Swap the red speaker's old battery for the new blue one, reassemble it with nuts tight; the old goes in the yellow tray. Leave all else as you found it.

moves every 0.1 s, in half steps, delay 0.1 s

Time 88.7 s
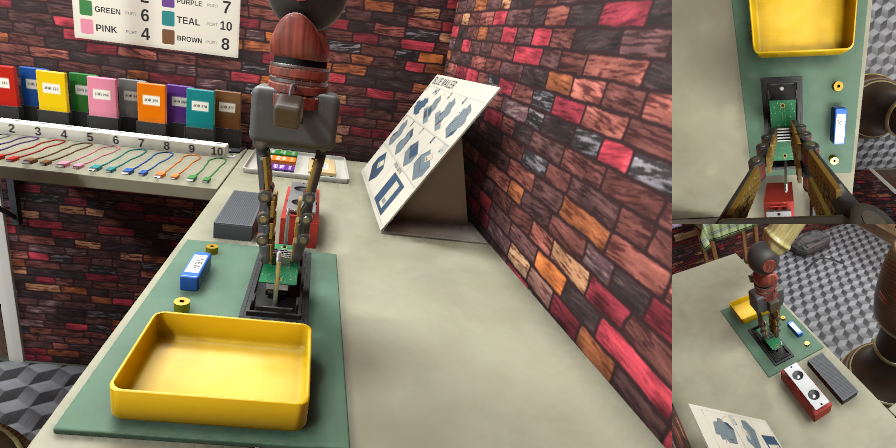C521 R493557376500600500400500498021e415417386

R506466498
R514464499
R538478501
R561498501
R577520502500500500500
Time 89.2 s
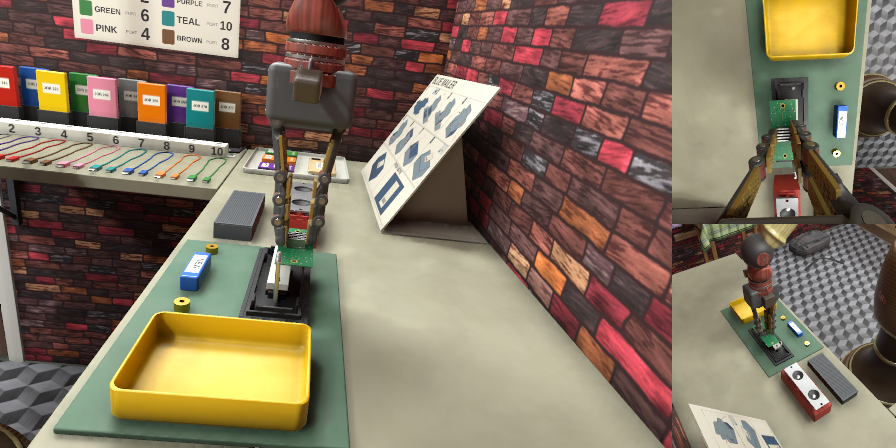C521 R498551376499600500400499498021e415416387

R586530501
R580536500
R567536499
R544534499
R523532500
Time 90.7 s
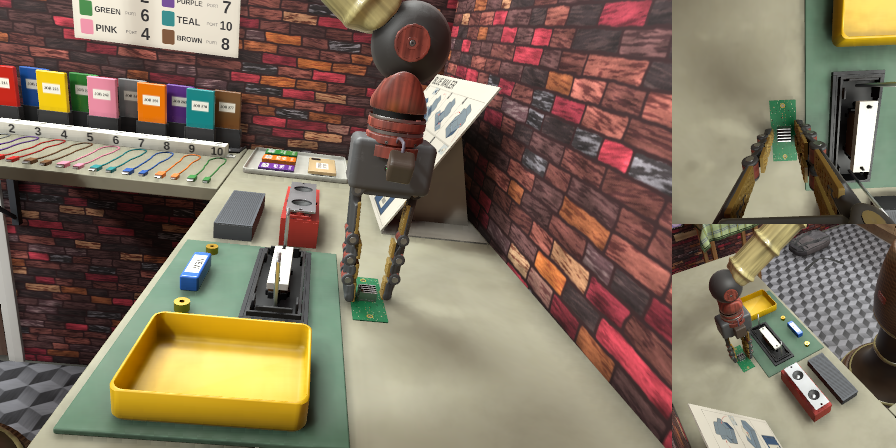C521 R521566377499600500400499498036e430443387

hold
hold
hold
R497484500
R494470499
R480452497
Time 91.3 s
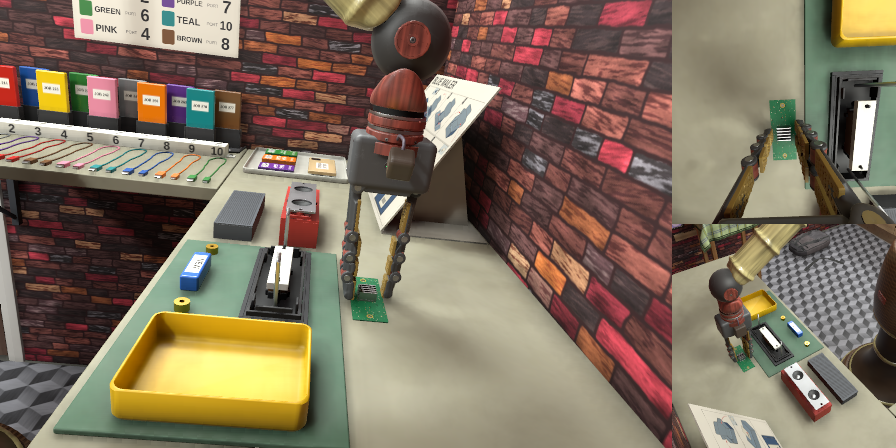C521 R521565377500600500400499498035e430442387

R458444497
R430442497
R410448497
R400460497
R409472496
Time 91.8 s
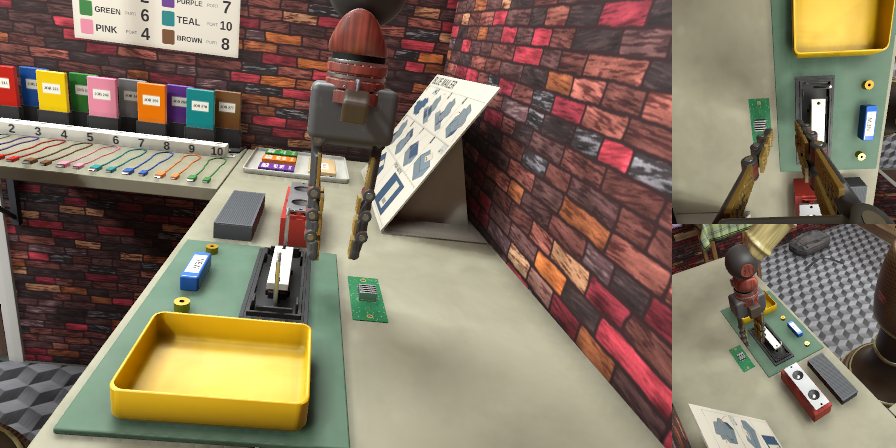C521 R506553376501600500400500498035e421425387

R430492497
R454510499
R477516500
R492512499
R497506500500500500500
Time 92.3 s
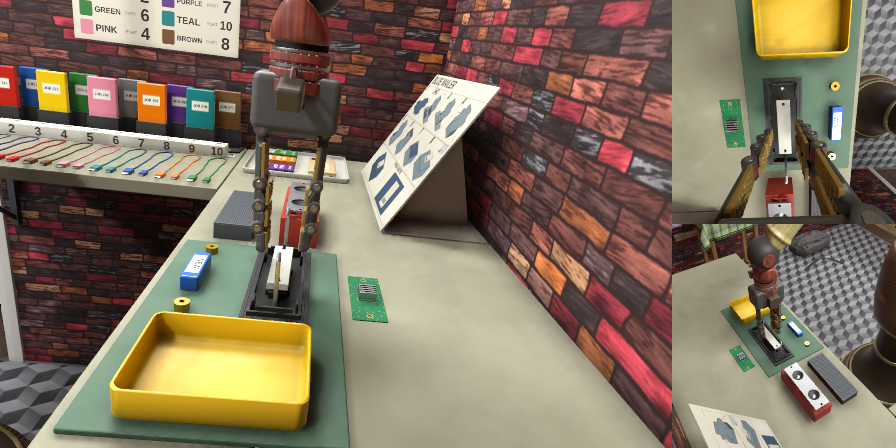C521 R493553376500600500400500498035e413415386

hold
R496498498
hold
hold
hold
R497510500
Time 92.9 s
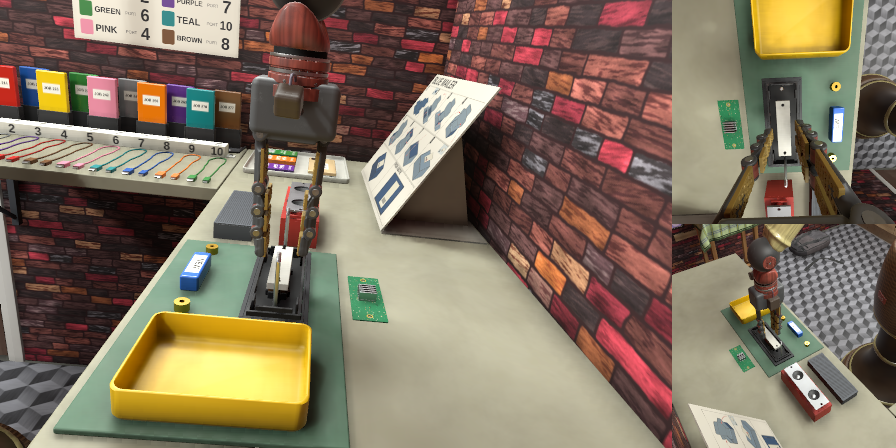C521 R493554376500600500400500498035e414416386

R497522500
R497526500
R499518498500500500476
R497508500
hold
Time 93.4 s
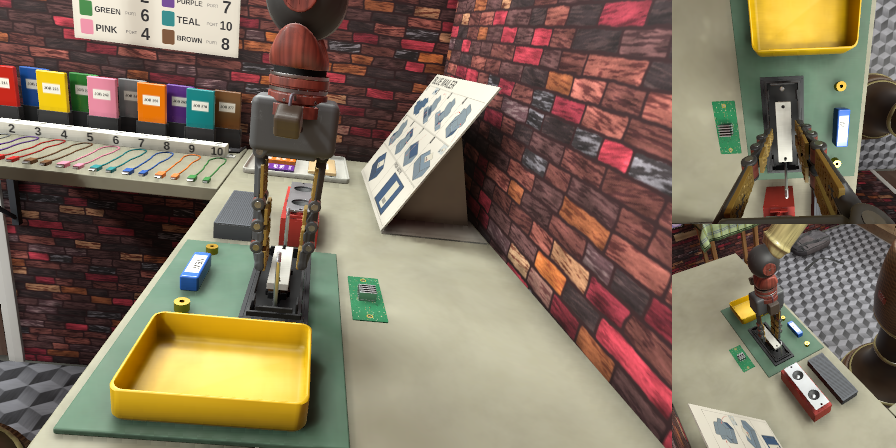C521 R493559376499600500400499498035e416419386

R497496500
hold
hold
hold
hold
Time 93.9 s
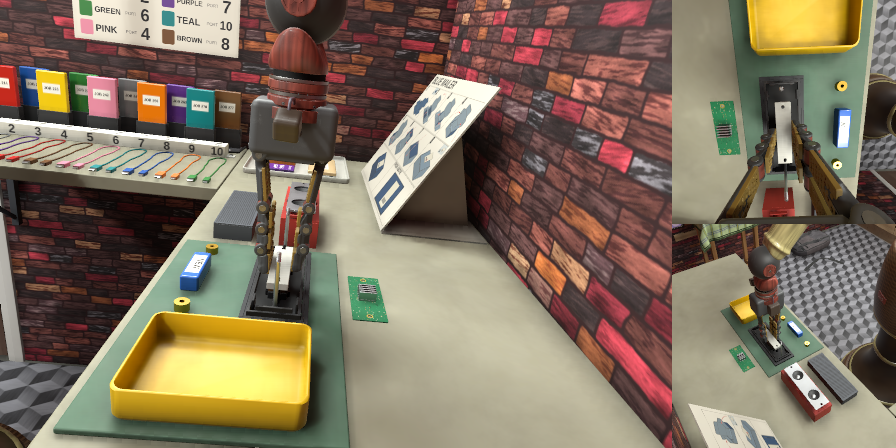C521 R493560376500600500400500498024e416420386

hold
R496492498
R496486498
R497476500
R499466498
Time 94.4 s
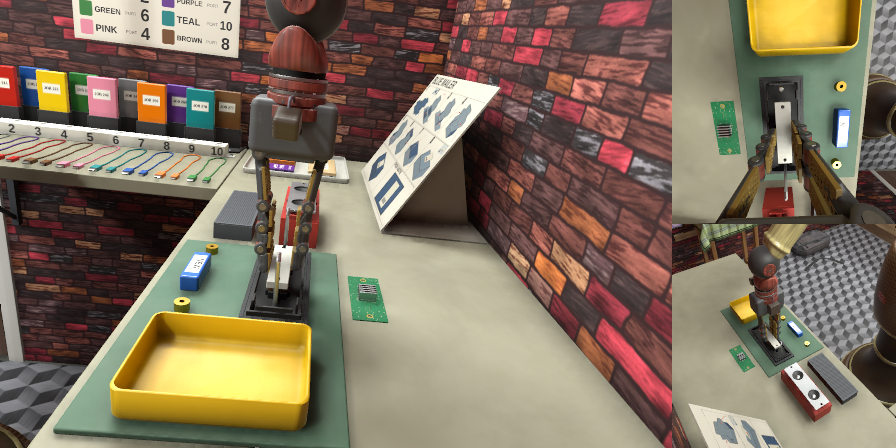C521 R493559376500600500400500498023e416419386

R500446497
R502428493
R511424484
R521438474
R537466460
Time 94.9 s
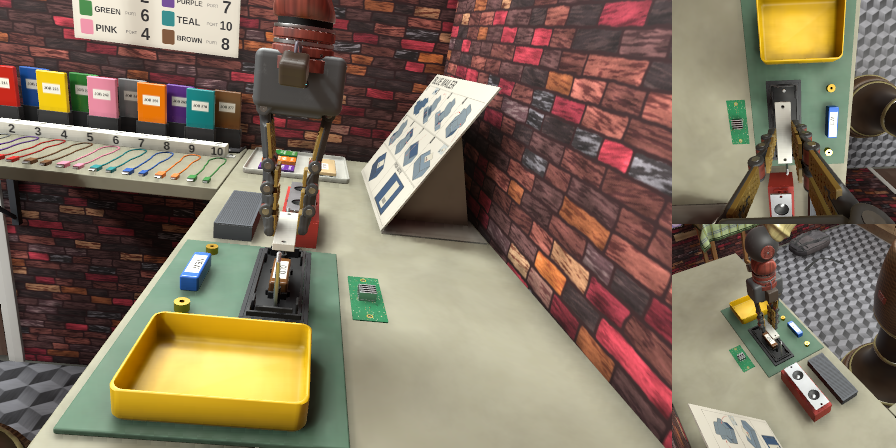C521 R494546375500600499400500498023e411412386

R548492447
R553522440
R556538438
R558552434
R561558431
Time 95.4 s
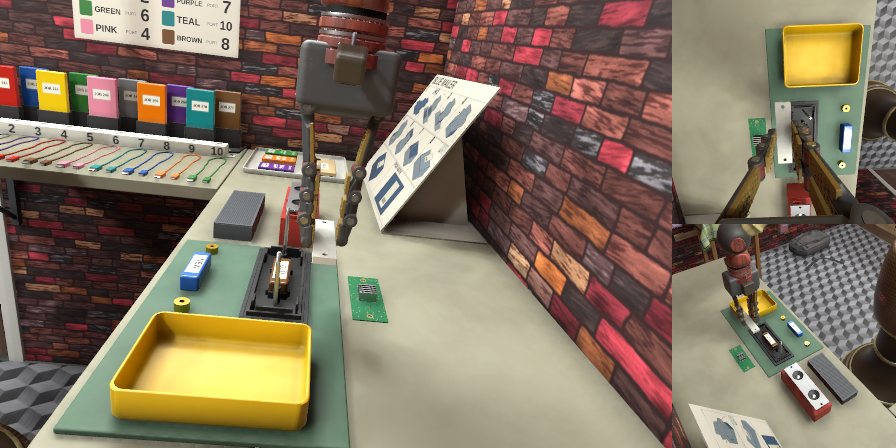C521 R506546362498600500400498498023e419422379

R558562434
R551562442
R534556459
R518546477499500496500
R506530491
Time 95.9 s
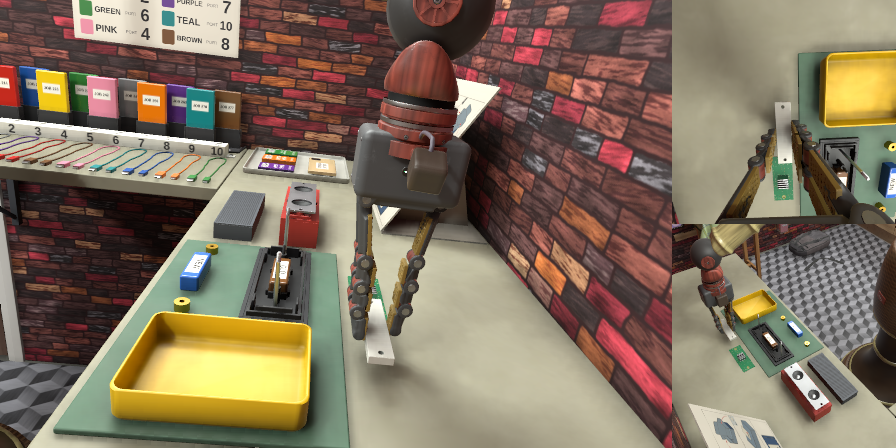C521 R520562347498600500400498498023e429446371

R499516496
R497508500
R497506500500500500512
R497502500
R497500500
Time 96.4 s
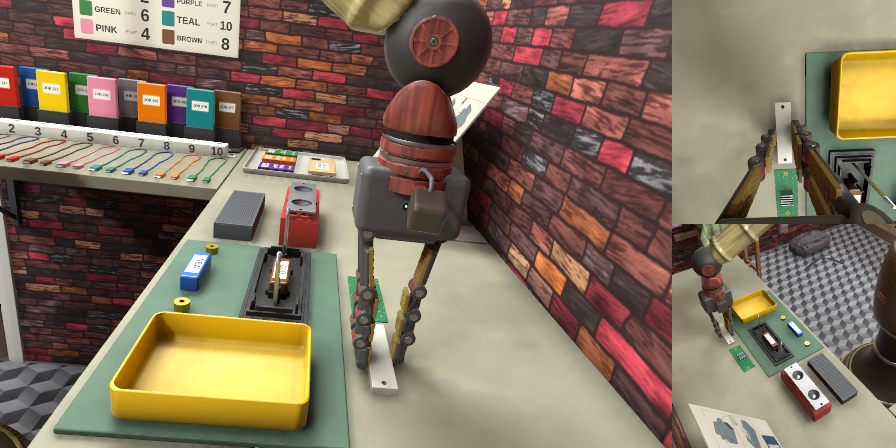C521 R521567345500600500400500498023e430450370

hold
hold
hold
hold
hold
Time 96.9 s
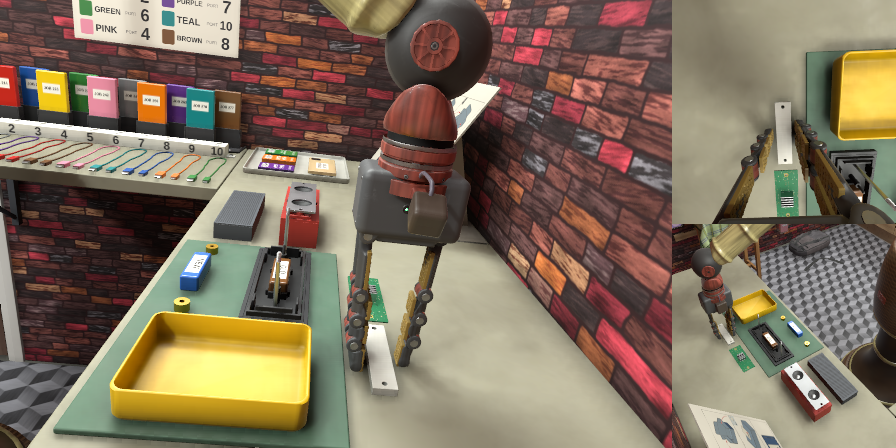C521 R521568345500600500400500498035e430450370

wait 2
R497484500
R496472501
R489454508
R477444520
R464432535
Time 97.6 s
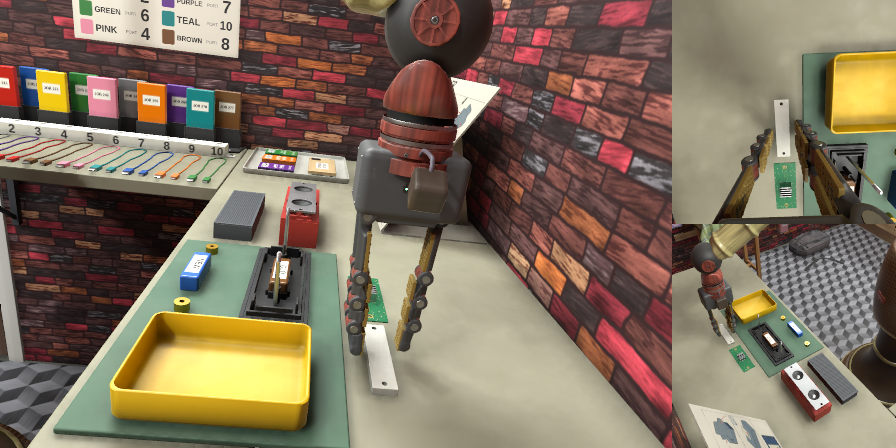C521 R520562347500600500400500498035e429446371

R452432549
R443434558
R440438560
R444450555
R448464551
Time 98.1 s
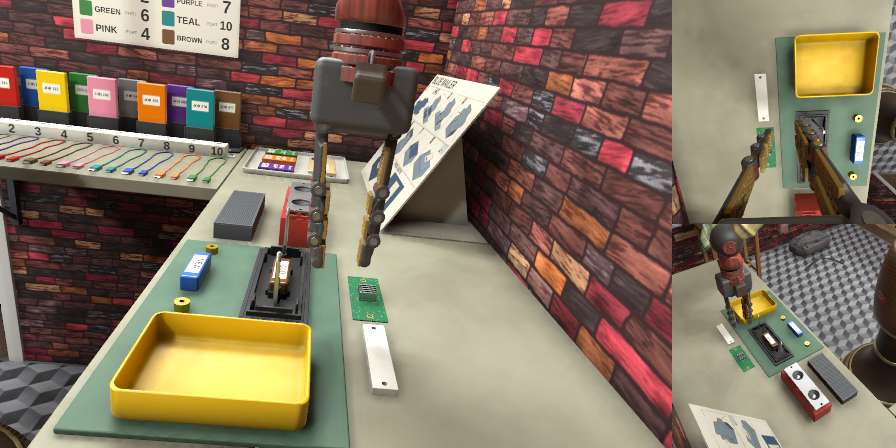C521 R508546360501600499400501498035e420424378

R450490547
R453510548
R450532547
R455540544
R467542532
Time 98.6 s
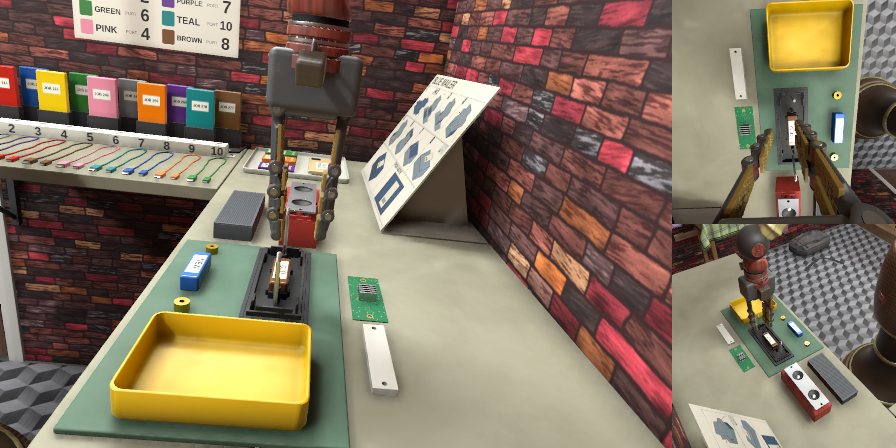C521 R496548372500600499400500498035e413415385

R482536516
R491526504
R496516501
R497504500
hold
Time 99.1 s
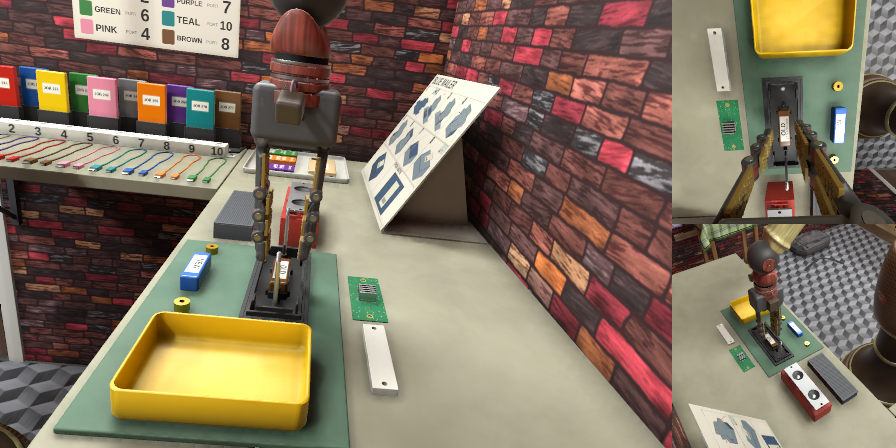C521 R493556376500600500400500498035e414417386

R497498500
hold
hold
hold
R496510498
R496522498
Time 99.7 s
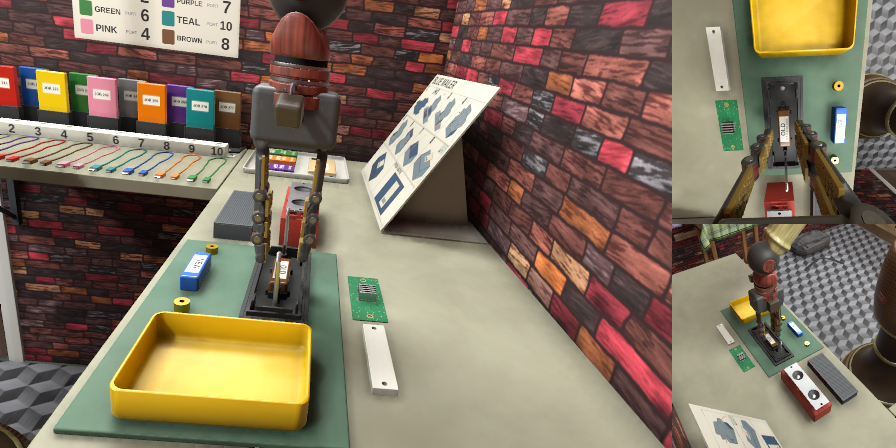C521 R493556376500600500400500498035e415418386

R496528498
R499522498500500500475
R499512498
R497504500
Re512502499
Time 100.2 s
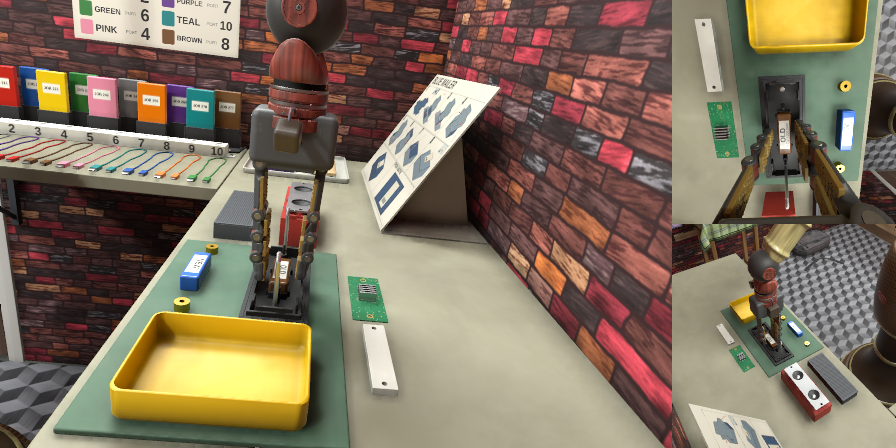C521 R493563376499600500400499498035e417421386

hold
hold
hold
hold
hold
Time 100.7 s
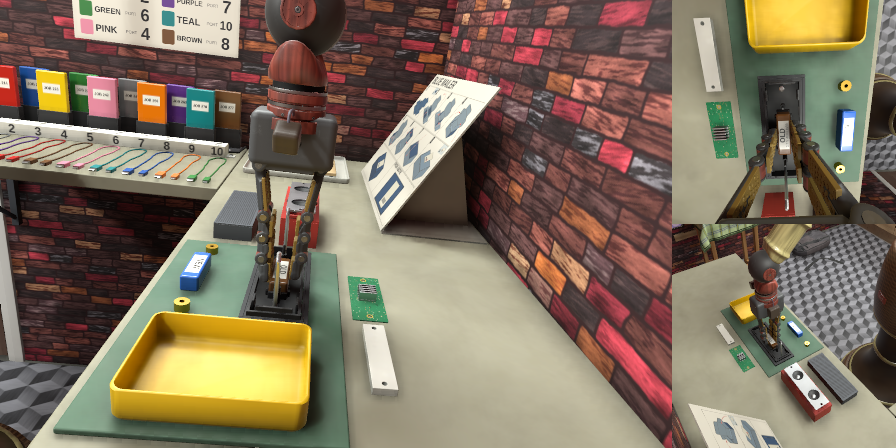C521 R493563376499600500400499498021e417421386

R498486497
R498474497
R499454498
R498436497
R495416486
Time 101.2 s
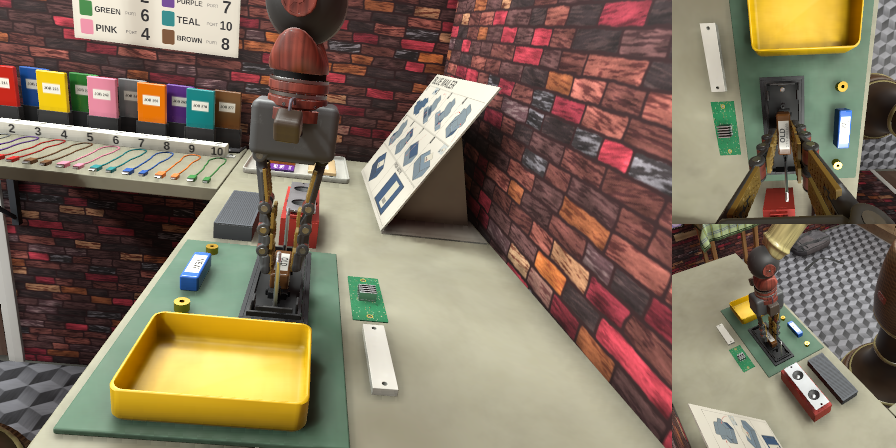C521 R493559376500600500400500498021e416418386

R492408469
R488422441
R486444415500500500500
R483474398
R483490390
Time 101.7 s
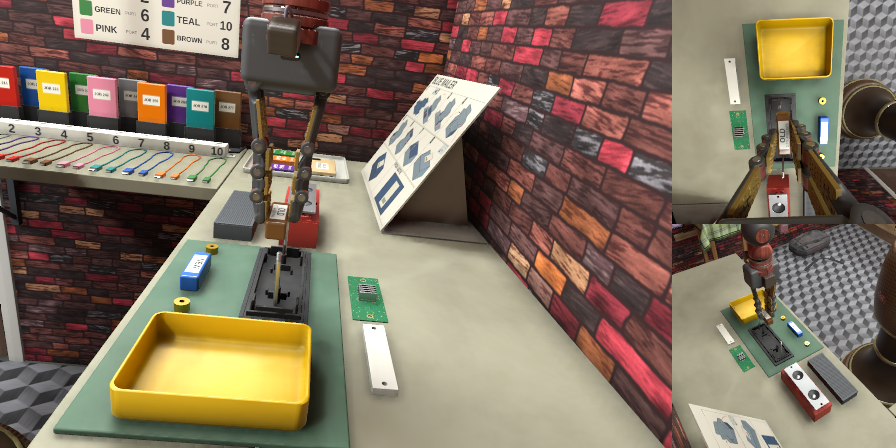C521 R491540365500600500400500498021e408408382

R480508390
R481518394
R479534406
R483542420
R488544447
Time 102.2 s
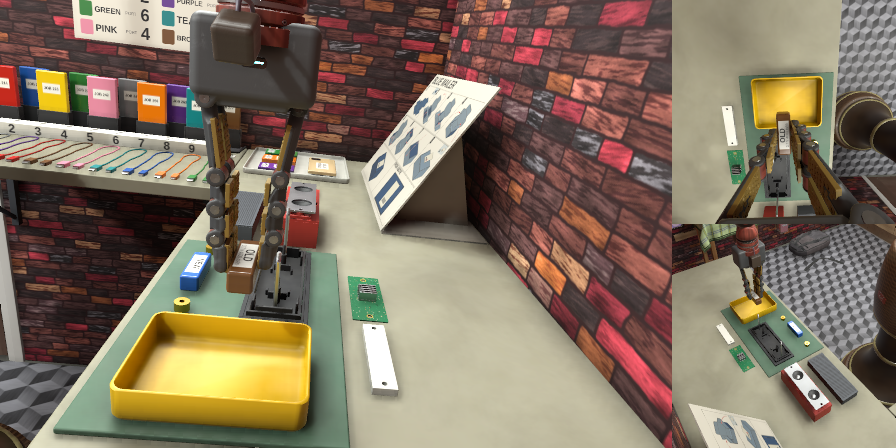C521 R487543338500600500400500497021e407412368

R493538470
R496526488
R498516497
R498506501
R497502502
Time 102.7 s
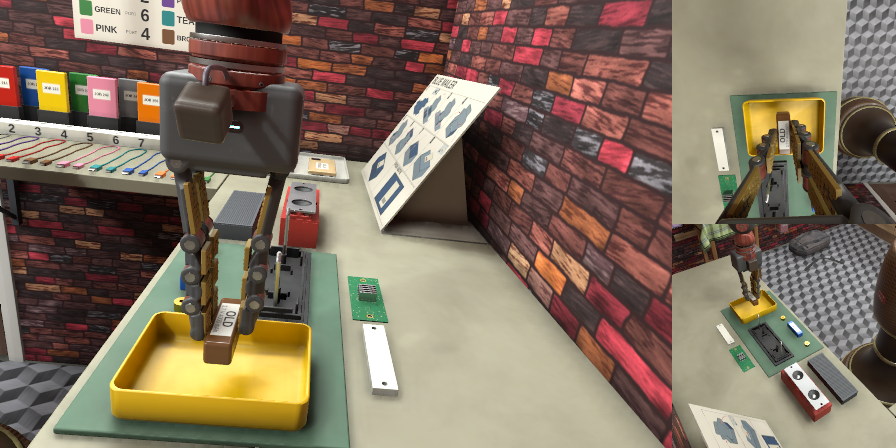C521 R486553330500600499400500498021e409418363

hold
hold
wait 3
R498498501
hold
hold
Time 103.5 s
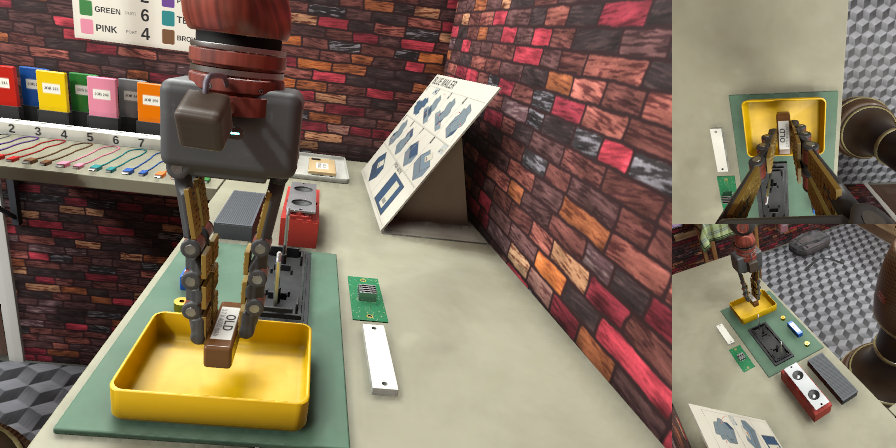C521 R486553330500600499400500498021e410418363

hold
R497502500
R497512500
R497526500
R497534500
R497530500502500499500
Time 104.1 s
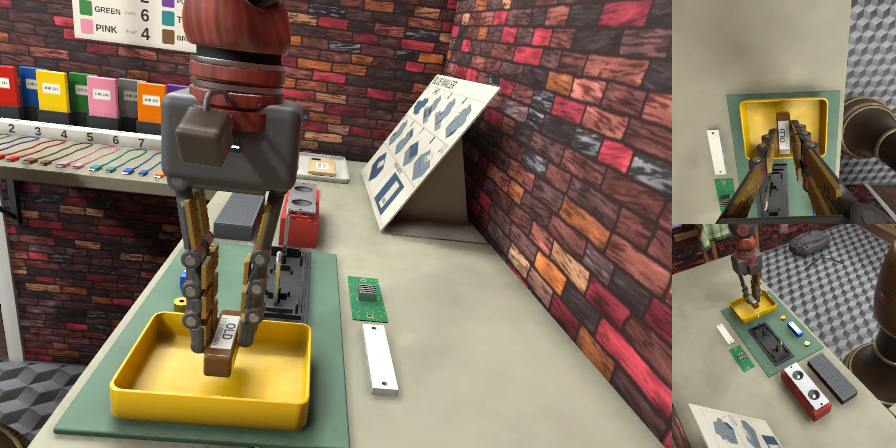C521 R486557331500600499400500498021e411420362

R497520500
R497510500
R497504500500500500514
hold
R500498500
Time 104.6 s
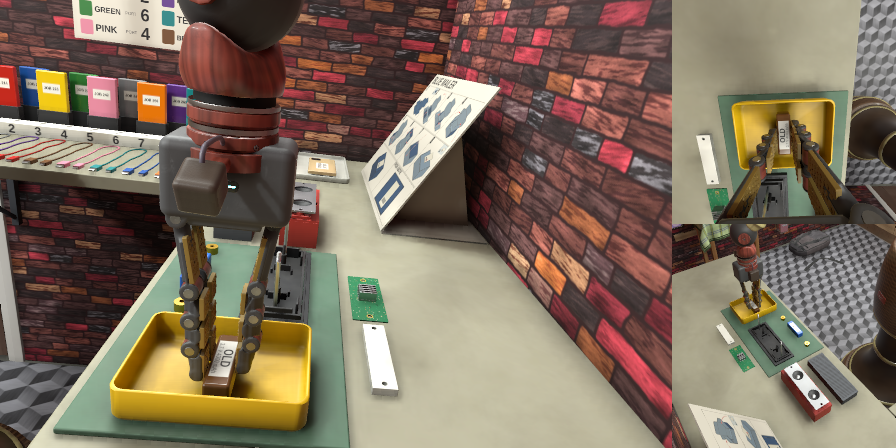C521 R486562330500600500400500498021e412424361

hold
hold
hold
hold
hold
R497492500
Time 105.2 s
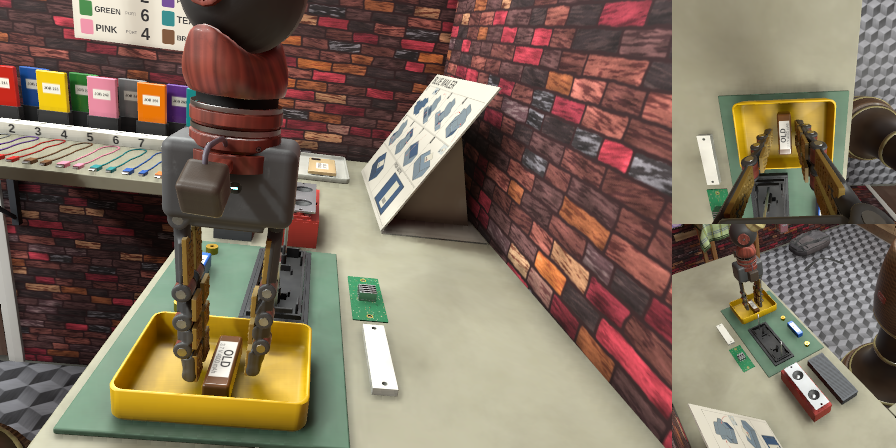C521 R486563331500600500400500498035e413424361

R497486500
R497474500
R497464502
R492456516
R482458536
